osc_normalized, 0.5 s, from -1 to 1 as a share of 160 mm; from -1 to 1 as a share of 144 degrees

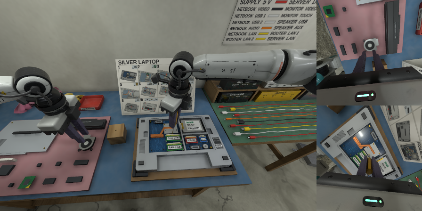R 449 -67 928, 0 -1 -100, 79 -61 0, 17. L 394 306 914, 0 0 -100, 100 5 0, 26. Base. Head 0 45. Camera 150 0 1332, 71 0 -71, 0 -100 0

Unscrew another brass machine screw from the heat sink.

[-0.004, 0.002, 0.079, -0.001, 0.000, -0.047, 1.00, 0.000, 0.000, 0.000, 0.000, 0.000, 0.000, 0.60, 0.000, 0.000, 0.000, 0.000, 0.000]
